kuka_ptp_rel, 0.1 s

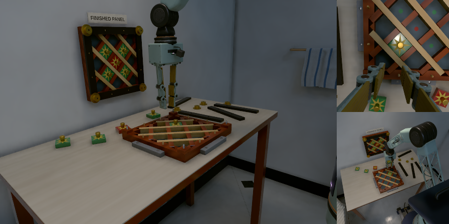R joints -12 34 108 0 39 18, 741 152 108, 0 0 -100, 11 99 0, 38. Torso joints 23. Base. Camera 92 876 359, 64 -71 -29, -75 -66 -3

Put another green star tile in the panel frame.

PTP_REL {A1 0.67, A2 1.14, A3 -2.55, A4 -0.31, A5 1.20, A6 -1.02}
GRIP(38.4)
